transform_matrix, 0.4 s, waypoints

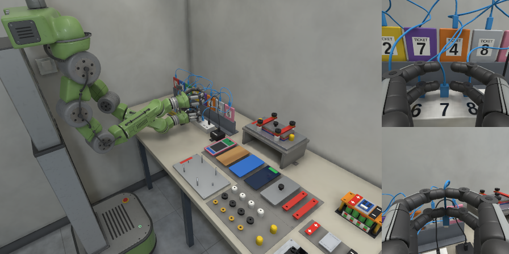R 616 -203 1053, 97 -22 10, -22 -97 -2, 0, tips 18 -7 131, 18 6 132, -18 7 132, -18 -8 132. L 667 -76 883, 100 -5 7, -5 -100 0, 14, tips 18 15 131, 18 -15 131, -18 -17 130, -18 15 131. Base. Camera -33 -1093 1557, 45 71 -54, 83 -56 -5
right matrix: -0.106 -0.222 0.969 0.616 0.006 -0.975 -0.223 -0.203 0.994 -0.018 0.104 1.053; gripper: 0.000; thumb: 0.018 -0.007 0.131; index: 0.018 0.006 0.132; middle: -0.018 0.007 0.132; ring: -0.018 -0.008 0.132
left matrix: -0.067 -0.052 0.996 0.667 0.003 -0.999 -0.052 -0.076 0.998 -0.001 0.067 0.883; gripper: 0.014; thumb: 0.018 0.015 0.131; index: 0.018 -0.015 0.131; middle: -0.018 -0.017 0.130; ring: -0.018 0.015 0.131
base: 0.000 0.000 0.000

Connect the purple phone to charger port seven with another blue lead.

right matrix: -0.104 -0.214 0.971 0.620 0.004 -0.977 -0.214 -0.197 0.995 -0.018 0.103 1.053; thumb: 0.018 -0.002 0.128; index: 0.018 -0.002 0.127; middle: -0.018 -0.001 0.127; ring: -0.018 0.000 0.127
left matrix: -0.061 -0.053 0.997 0.640 0.002 -0.999 -0.053 -0.066 0.998 -0.002 0.061 0.886; index: 0.018 -0.015 0.130; middle: -0.018 -0.016 0.131
